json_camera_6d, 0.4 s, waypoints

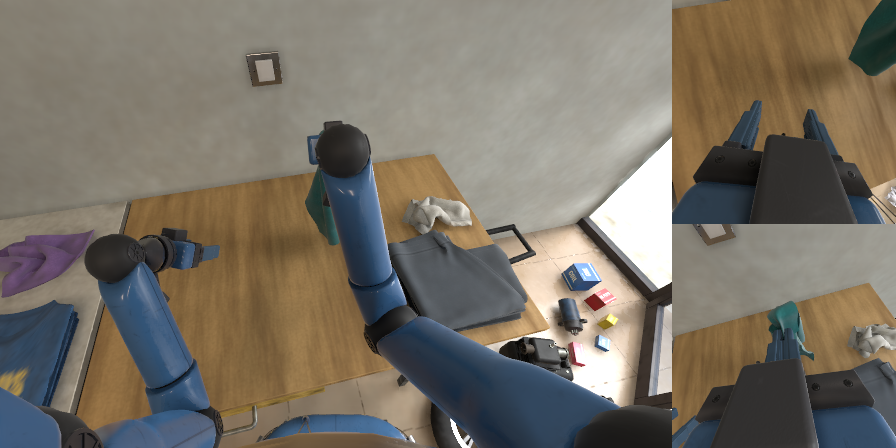R -12 -164 638, -10 -28 96, 99 -9 7, 4. L -310 56 687, 13 2 99, 98 17 -14, 61. Base. Head 0 52. Camera 1575, 0 -62 -78
{"right": {"position": [-0.012, -0.164, 0.638], "rotation": [-0.070, -0.956, -0.286, 0.993, -0.095, 0.072], "gripper": 0.004}, "left": {"position": [-0.310, 0.056, 0.687], "rotation": [0.175, -0.985, -0.008, 0.975, 0.174, -0.136], "gripper": 0.061}, "base": [0.000, 0.000, 0.000], "head": [-0.001, 0.902]}

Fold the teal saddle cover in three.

{"right": {"position": [-0.012, -0.187, 0.608], "rotation": [-0.071, -0.956, -0.286, 0.993, -0.095, 0.072], "gripper": 0.005}, "left": {"position": [-0.311, 0.034, 0.657], "rotation": [0.175, -0.985, -0.008, 0.975, 0.174, -0.136], "gripper": 0.061}, "base": [0.000, 0.000, 0.000], "head": [-0.003, 0.903]}
